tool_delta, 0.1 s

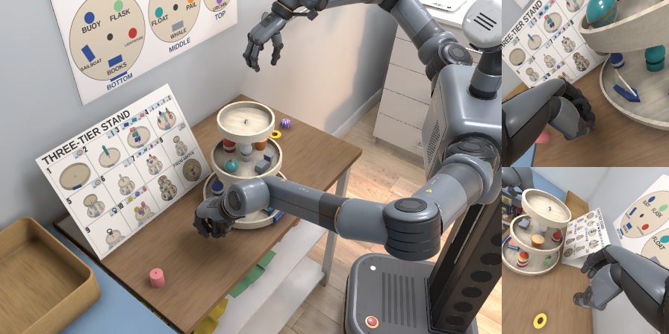R 39 667 1163, 0 100 1, -88 0 -47, 42, tips 17 18 124, 26 76 125, 6 76 125, -13 40 67. L -87 912 756, 0 100 0, 84 0 -55, 22, tips 16 -27 123, 25 -64 125, 6 -67 125, -14 -59 121. Base. Camera 970, 0 68 74, 100 0 0

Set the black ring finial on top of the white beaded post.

R500499500500500500501t500500500i500500500m500501500r500500500 L512498446500499496485t503480494i499513496m500509497r500499500 B500500500
